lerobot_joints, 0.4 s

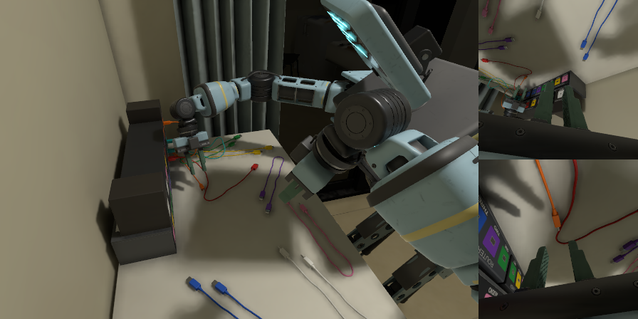R joints 126 41 -98 63 120 -83 -83, 622 -279 863, -10 41 -91, -97 -22 1, 31. L joints 132 48 -62 112 -77 90 -165, 488 159 1092, 30 -41 -86, 80 60 -1, 14. Torso joints 324. Base. Camera 668 521 1433, -19 -81 -56, -97 25 -2
{"right_j1.pos": 126.5, "right_j2.pos": 41.4, "right_j3.pos": -98.3, "right_j4.pos": 63.4, "right_j5.pos": 120.0, "right_j6.pos": -83.3, "right_j7.pos": -83.5, "right_grip.pos": 28, "left_j1.pos": 132.3, "left_j2.pos": 48.1, "left_j3.pos": -62.0, "left_j4.pos": 111.7, "left_j5.pos": -77.2, "left_j6.pos": 90.2, "left_j7.pos": -164.7, "left_grip.pos": 13, "t1.pos": 323.7, "forward.pos": 0.0, "left.pos": 0.0, "turn_left.pos": 0.0}

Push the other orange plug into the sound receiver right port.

{"right_j1.pos": 126.8, "right_j2.pos": 41.2, "right_j3.pos": -99.3, "right_j4.pos": 63.6, "right_j5.pos": 120.6, "right_j6.pos": -82.8, "right_j7.pos": -83.8, "right_grip.pos": 28, "left_j1.pos": 132.4, "left_j2.pos": 48.1, "left_j3.pos": -62.0, "left_j4.pos": 111.6, "left_j5.pos": -77.1, "left_j6.pos": 90.3, "left_j7.pos": -164.7, "left_grip.pos": 13, "t1.pos": 323.3, "forward.pos": 0.2, "left.pos": 0.0, "turn_left.pos": 0.0}
